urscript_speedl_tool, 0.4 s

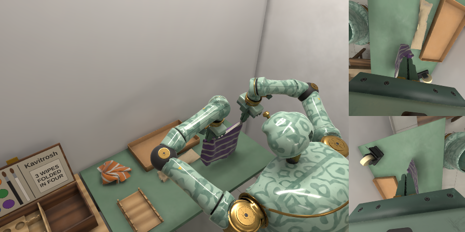R 294 850 998, -14 97 19, 56 23 -79, 2. L 119 851 877, -13 97 21, -56 -24 79, 2. Base. Camera 1087, -2 64 77, 100 4 0

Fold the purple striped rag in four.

speedl(in_tool([-0.009, 0.015, -0.013, 0.02, 0.00, 0.00]), a=5) # right
rq_move(255) # right
speedl(in_tool([0.008, -0.014, -0.015, -0.01, 0.00, 0.00]), a=5) # left
rq_move(255) # left
set_base([0.000, 0.000, 0.000])
